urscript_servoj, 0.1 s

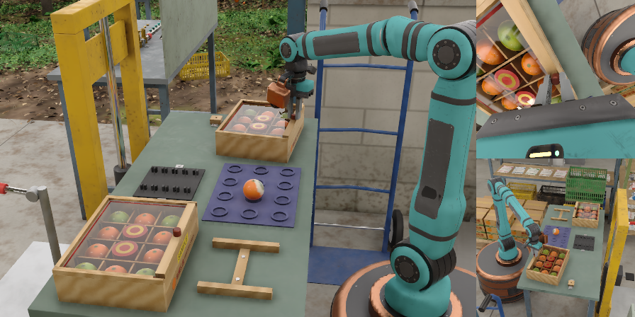R joints 37 -5 111 0 74 -111, 490 -323 903, 0 0 -100, -96 27 0, 17. Base. Camera 225 1265 1570, 25 -85 -46, -96 -27 -2
servoj([0.6460, -0.0847, 1.9359, 0.0014, 1.2855, -1.9449])
rq_move(217)
set_base([0.000, 0.000, 0.0000])

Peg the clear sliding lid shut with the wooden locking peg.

servoj([0.6450, -0.0841, 1.9359, 0.0016, 1.2862, -1.9440])
rq_move(163)
